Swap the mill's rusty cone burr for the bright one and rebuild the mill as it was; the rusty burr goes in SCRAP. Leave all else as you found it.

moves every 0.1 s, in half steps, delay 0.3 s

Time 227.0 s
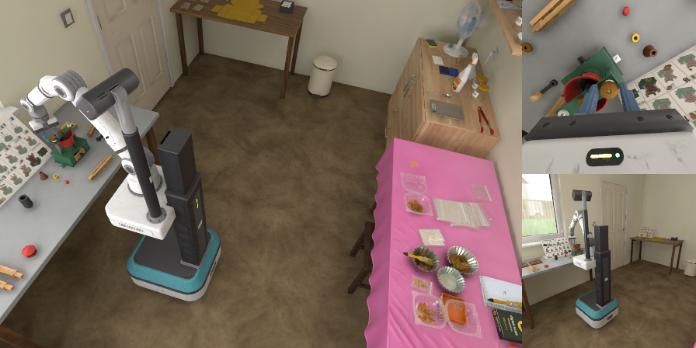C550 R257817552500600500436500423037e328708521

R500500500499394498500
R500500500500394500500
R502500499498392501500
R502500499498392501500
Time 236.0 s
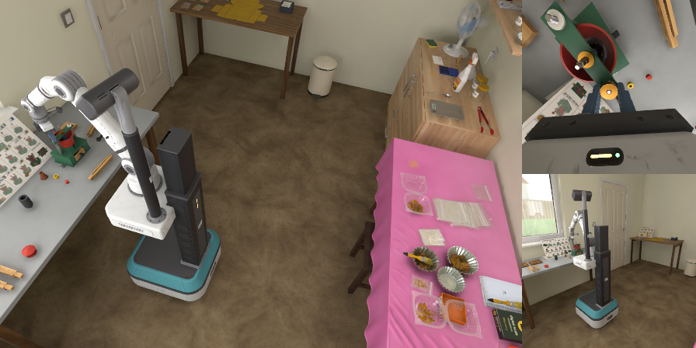C550 R257818552500600500570500428027e328708521

R500498500500594500500
R500498500500606500500
R500498500500608500500
R500498500500606500500
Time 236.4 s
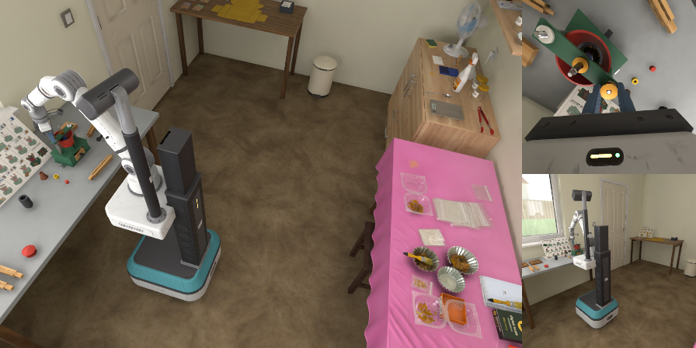C550 R257818552500600500545500411027e328708521

R502498499500606500500
R502498499500606500500
R502498499502606499500
R502498499502606499500
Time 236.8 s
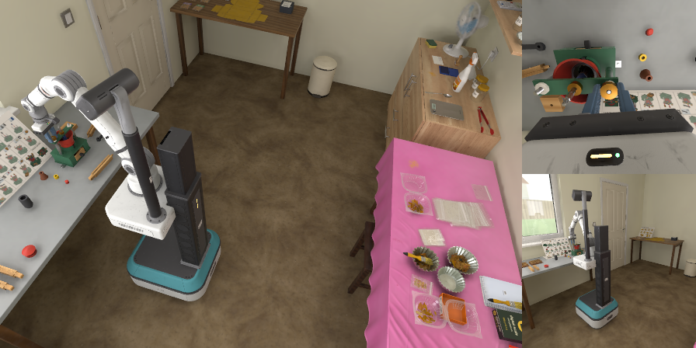C550 R256818552500600500470500405027e328708521

R502498499502606499500
R502498499502608499500
R502498499502608499500
R502498499502606499500
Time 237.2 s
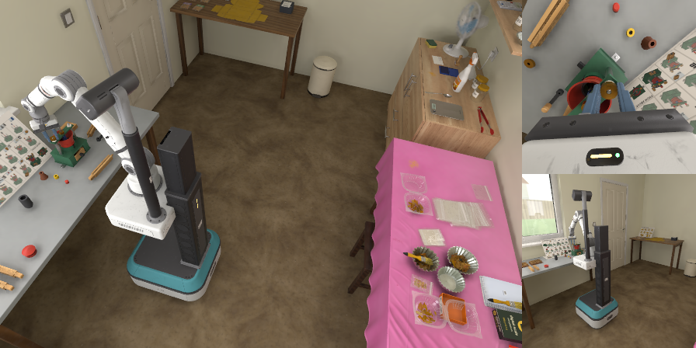C550 R257818552500600500412500453027e328708521

R499498498502606499500
R499500498502606499500
R499500498500606500500
R499500498500606500500
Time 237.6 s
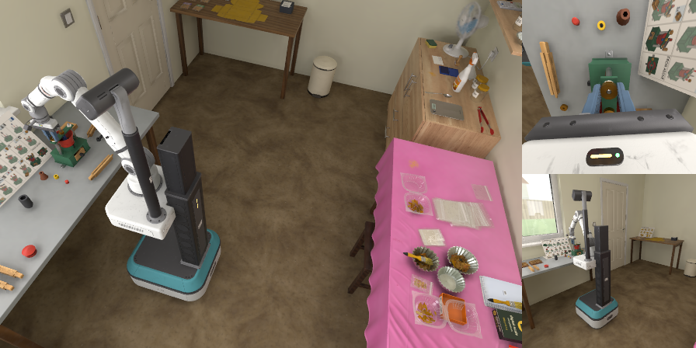C550 R257818552500600500404500528027e328708521

R499500498500586500500
R500500500500546500500
hold
hold
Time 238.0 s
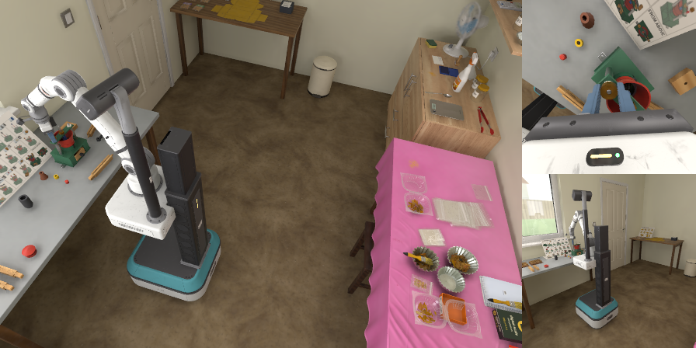C550 R257818552500600500448500586028e328708521

R503500500500504500509
hold
hold
R500498500
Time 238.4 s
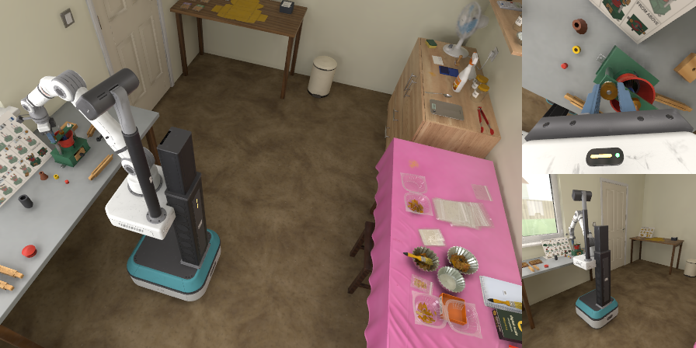C550 R256818552500600500458500591028e328708521

hold
hold
hold
R500478500
R505458504500492500500
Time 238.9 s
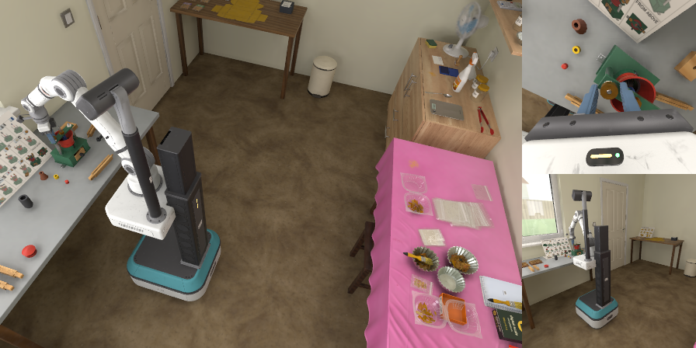C550 R257818552500600500459500591037e328708521

R535448517500460500500
R564454532500424500500
R584472543499402498500
R588490545499396498500
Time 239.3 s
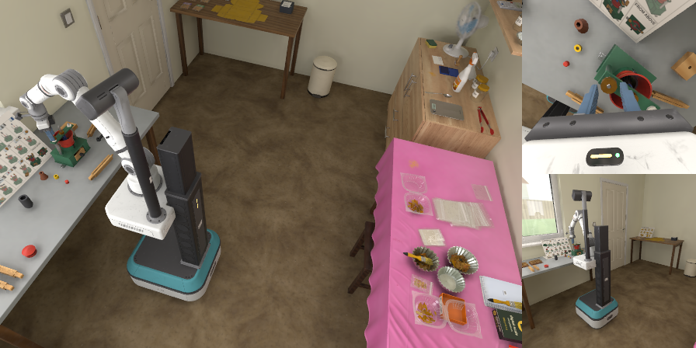C550 R258812553500600500455500589037e330707521

R588506545499394498500
R588514545500392500500
R589526546500392500500
R588534545500394500500
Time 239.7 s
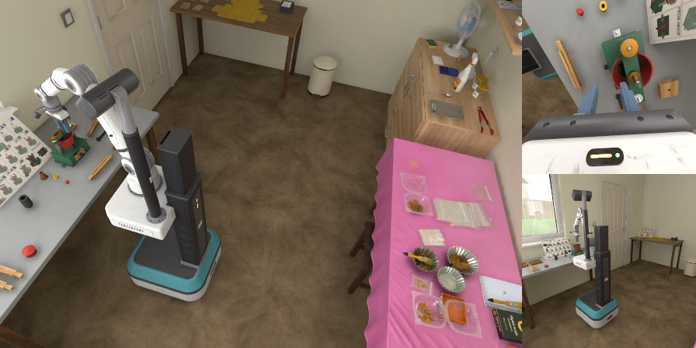C550 R275808562500600500408500539037e341700521

R585548544499396498500
R582558544499398498500
R576570538500406500500
R568580534500416500500
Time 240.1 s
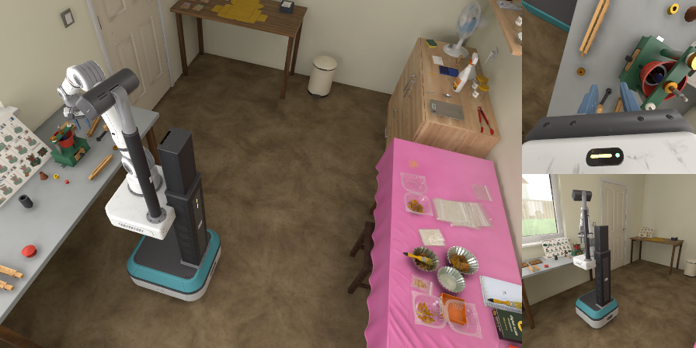C550 R293814571500600500407500463037e349698524

R557590527502430499500
R545598524502444499500
R531602515500462500500
R520598510500476500500
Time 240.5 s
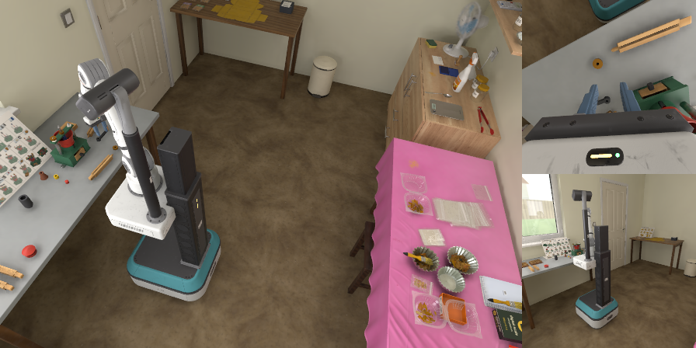C550 R309829580500600499448499414037e350700533

R509576506502486499500
R504548502
R500522500
hold
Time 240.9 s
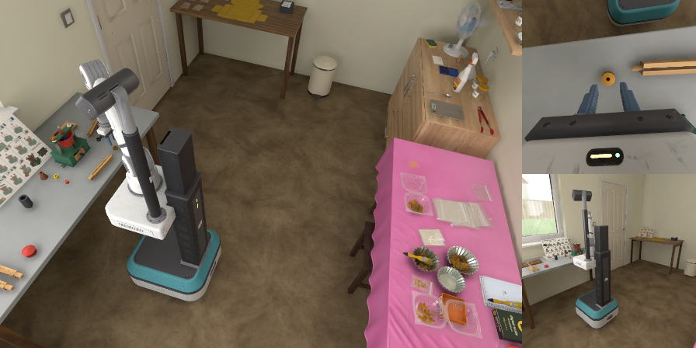C550 R315850583500600499472500404037e344710546

R500500500
hold
R500502500
R500514500
R500528500
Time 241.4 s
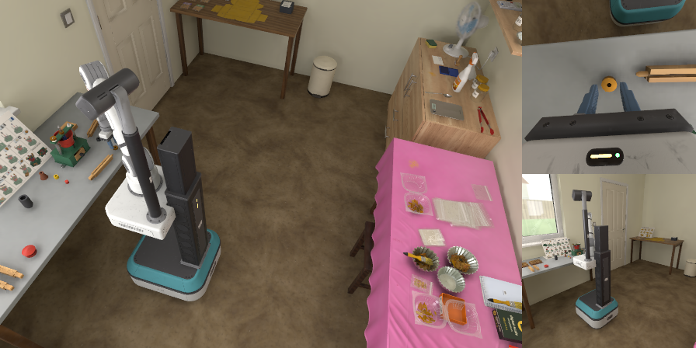C550 R315855583501600500473500404037e341714549

R500532500
R500524500
R502512499
hold
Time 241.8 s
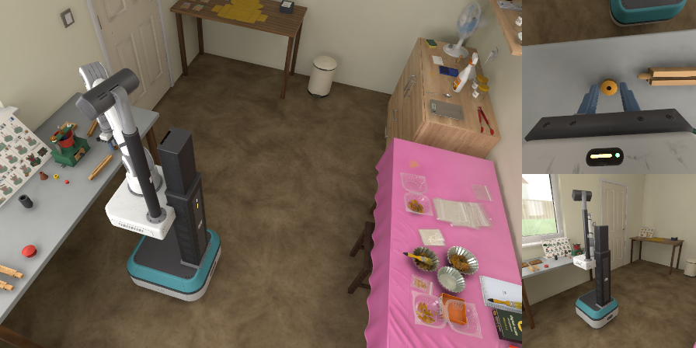C550 R315859583501600500473500404037e340716551

hold
R500500500500500500463
hold
hold
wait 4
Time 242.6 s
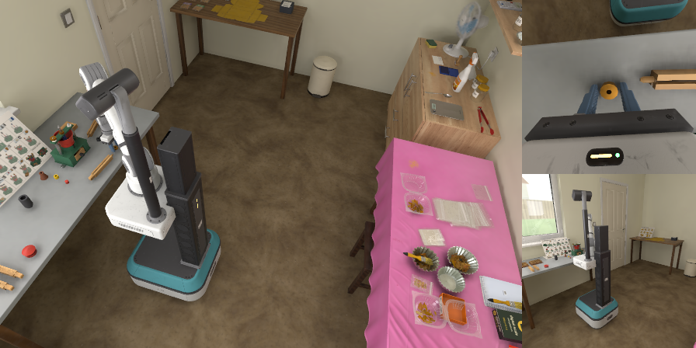C550 R315861583501600500473500404037e339718553

hold
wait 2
R500476500
R500450500
R497420500501496502500
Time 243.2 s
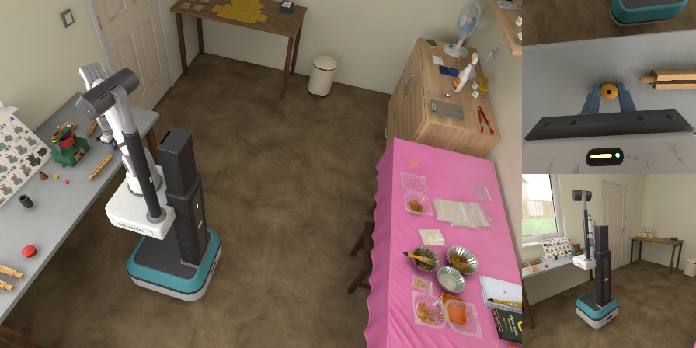C550 R315861583501600500473500404029e339718553

R493400500500490500500
R486390501500480500500
R480390500500472500500
R472392499498460501500
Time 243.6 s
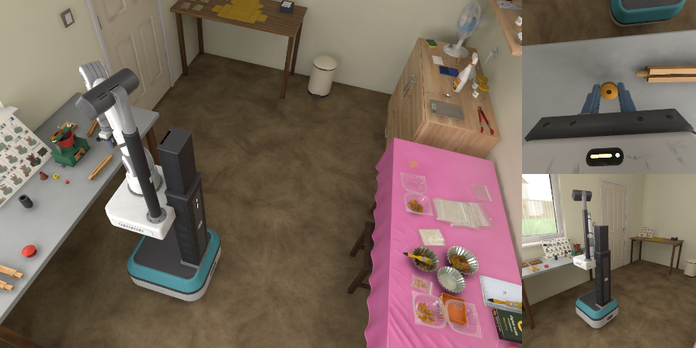C550 R315852583500600501474501403029e343712548

R462394499497448500500
R450400500499432498500
R440408500500420500500
R432418498500408500500
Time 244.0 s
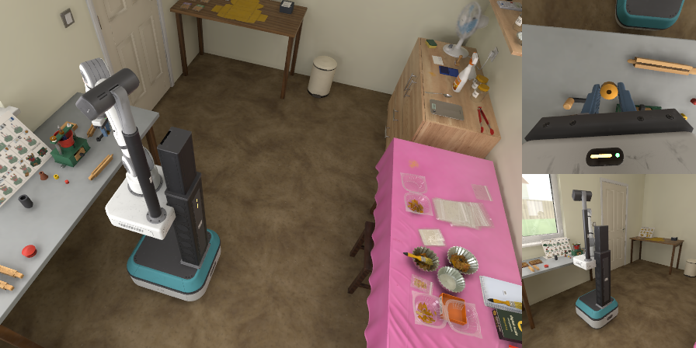C550 R311829583500600501494501400029e351701535

R426430498498398501500
R423446500498394501500
R423460500500394500500
R422472498500394500500
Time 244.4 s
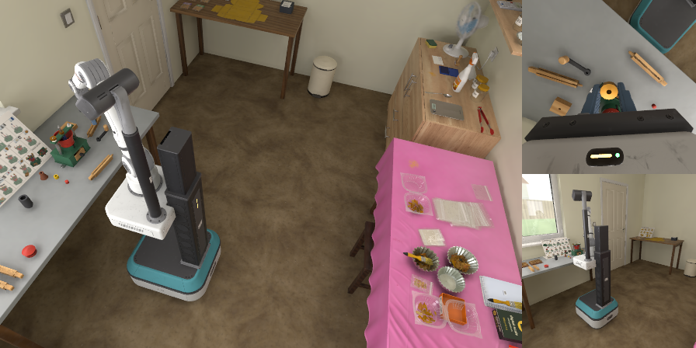C550 R298809582500600500549500413029e353698528

R422482498498392501500
R423496500498392501500
R427510499498398501500
R442524498500420500500
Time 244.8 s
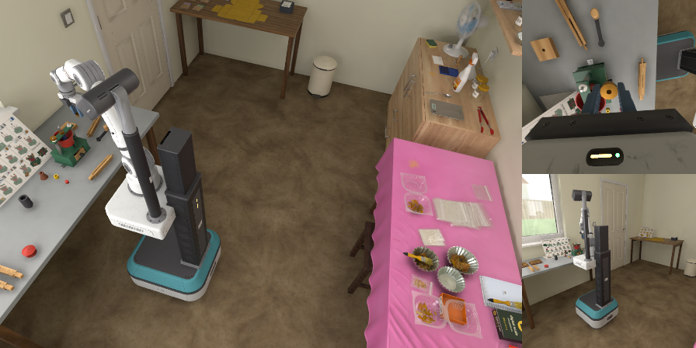C550 R282799582501600500596499472029e346700528

R460532500501444502500
R482524499500470503500
R494508499
hold
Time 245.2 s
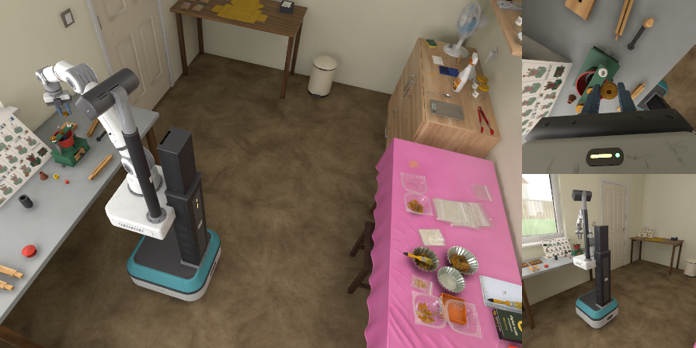C550 R267801581501600500591499541029e336706531

hold
R500518500
R500538500
R500550500
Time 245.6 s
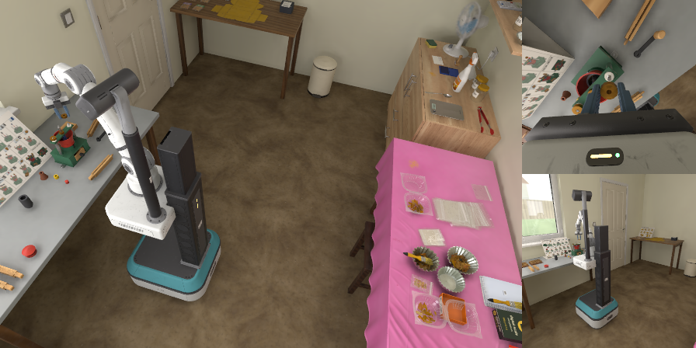C550 R265804581500600500585500553029e334708532

R500548500
R500538500
R500526500
R500514500
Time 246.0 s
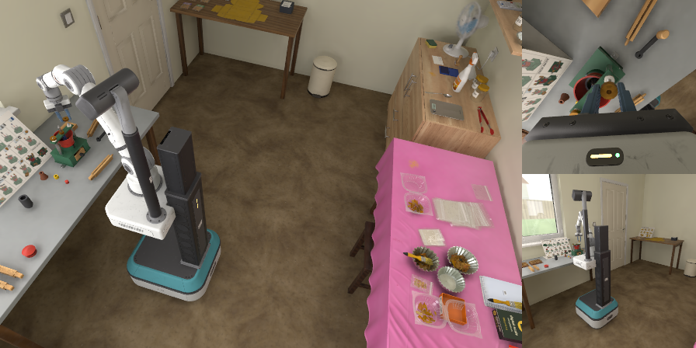C550 R264811581500600500585500553029e332710533

hold
hold
R500504500500544500500
R500504500500588500500
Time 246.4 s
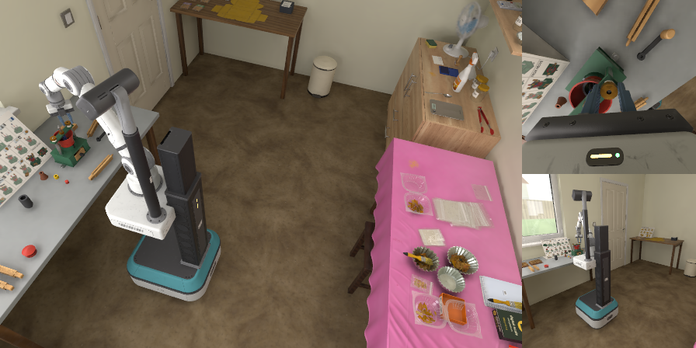C550 R265816581500600500585500553029e331712535

R500504500502606499500
R499504498502608499500
R497504500500610500500
R497504500500610500500
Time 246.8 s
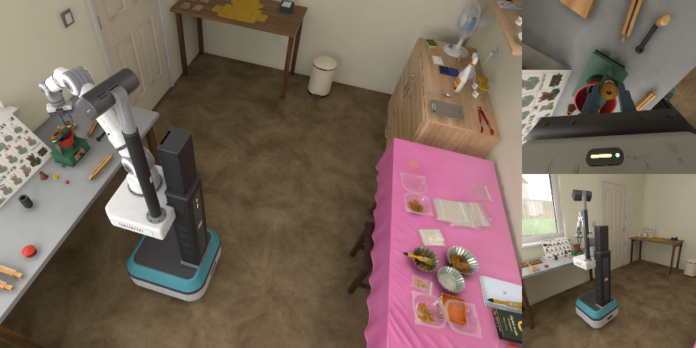C550 R265816581500600500597500525029e331712535

R497504500500608500500
R497504500500608500500
R497504500500610500500
R497504500500610500500
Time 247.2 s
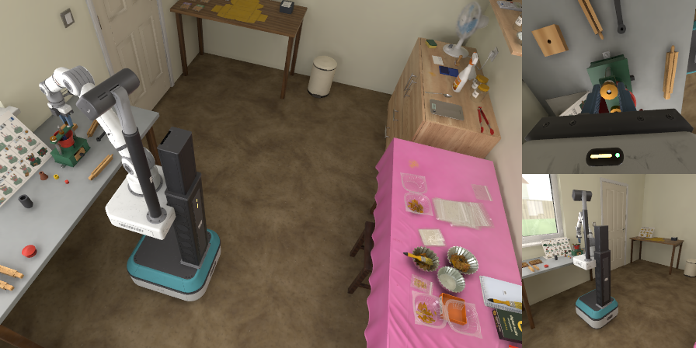C550 R265816581500600500586500450029e331712535

R497504500502610499500
R496504501502608499500
R496504501500608500500
R497504502501610502500
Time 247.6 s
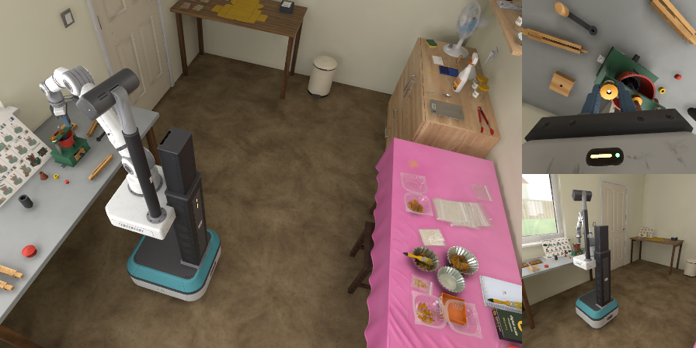C550 R265816581500600500526500403029e331712535

R497504502501610502500
R497504502500608500500
R497504502502608499500
R497504502503610500500
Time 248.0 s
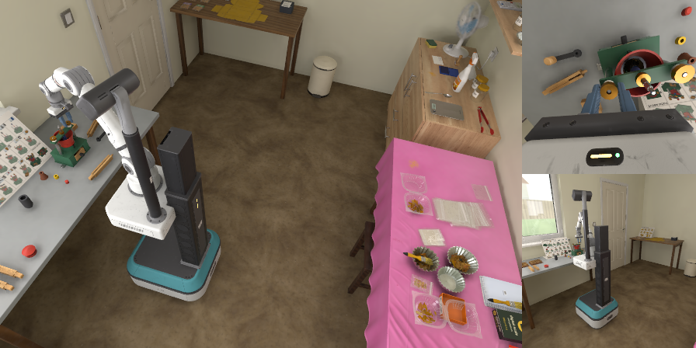C550 R265816581500600500450500414029e331712535

R497502502503610500500
R498502504502610499500
R498502504502608499500
R500502503502608499500
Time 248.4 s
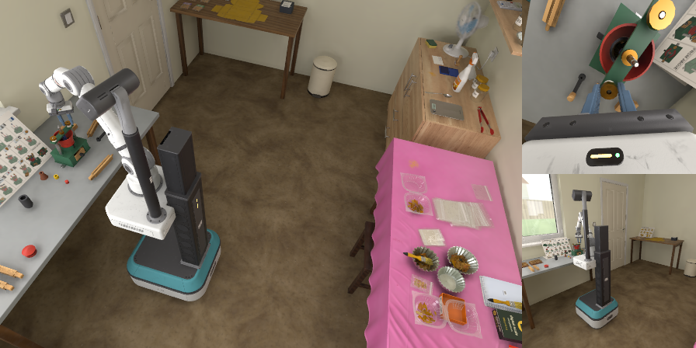C550 R265817581500600500403500474029e331712535

R500502503502610499500
R500502503502610499500
R500502503502610499500
R500502503500608500500
